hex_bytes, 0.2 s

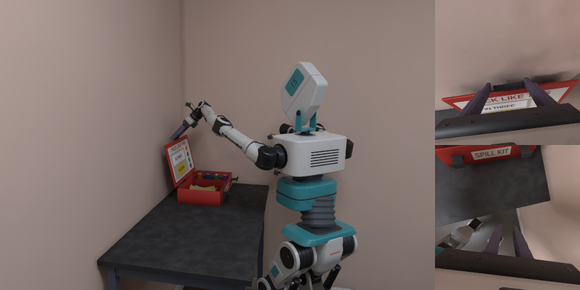R 350 498 1763, -11 98 17, 56 -8 83, 29. L -257 316 1914, -69 71 16, 22 0 98, 94. Base. Camera 669, 0 19 98, 100 0 0

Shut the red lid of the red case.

800800800800800800C528027FE80580080080050B800800800
